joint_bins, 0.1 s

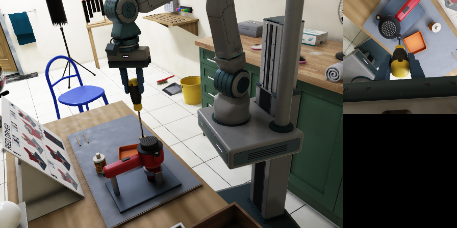R joints -22 7 3 94 -1 79 141, 457 181 330, 1 -1 -100, 90 -43 1, 32. Torso joints 481. Base. Camera 514 949 647, -18 -86 -48, -96 25 -9

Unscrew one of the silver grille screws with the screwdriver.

131 128 131 128 128 128 83 53 128 128 128 128
